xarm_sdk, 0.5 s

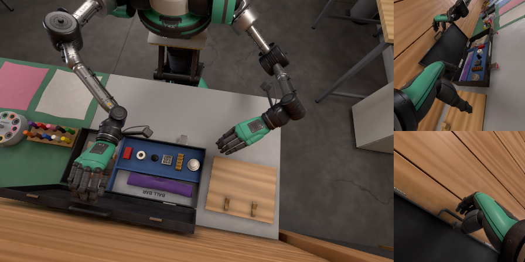R 796 -69 1142, 89 -4 -45, 45 0 89, 25, tips 15 26 124, 21 67 125, 4 67 125, -12 67 121, -28 70 109. L 555 293 1014, 16 -24 -96, -48 83 -29, 96, tips 15 12 123, 21 -106 124, 4 -106 125, -13 -107 121, -28 -105 102. Base. Camera 789 183 1687, -35 -3 -94, -12 99 1
right.set_servo_cartesian([795.6, -68.7, 1142.1, 116.8, 0.9, 87.7])
right.set_gripper_position(224)
right.move_thumb(15.2, 26.4, 124.2)
right.move_index(20.9, 66.7, 125.2)
right.move_middle(4.2, 66.7, 125.2)
right.move_ring(-12.4, 67.3, 121.3)
right.move_little(-27.8, 69.8, 109.3)
left.set_servo_cartesian([554.9, 293.3, 1014.4, -163.2, 0.8, -149.9])
left.set_gripper_position(850)
left.move_thumb(14.7, 12.4, 122.9)
left.move_index(20.9, -105.6, 124.2)
left.move_middle(4.0, -106.1, 125.1)
left.move_ring(-12.7, -107.0, 121.1)
left.move_little(-28.3, -104.6, 102.1)
base.move(0.0, 0.0, 0.0)

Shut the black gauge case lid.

right.set_servo_cartesian([809.0, -67.9, 1140.4, 115.4, 0.7, 87.6])
right.set_gripper_position(217)
right.move_thumb(15.2, 27.2, 124.0)
right.move_index(20.9, 66.4, 125.2)
right.move_middle(4.2, 66.5, 125.1)
right.move_ring(-12.4, 67.2, 121.3)
right.move_little(-27.7, 69.8, 109.3)
left.set_servo_cartesian([554.8, 293.3, 1014.3, -163.2, 0.8, -149.9])
left.set_gripper_position(845)
left.move_thumb(14.8, 12.7, 122.4)
left.move_index(20.9, -105.6, 124.5)
left.move_middle(4.0, -106.1, 125.0)
left.move_ring(-12.7, -107.1, 121.1)
left.move_little(-28.2, -104.7, 102.2)
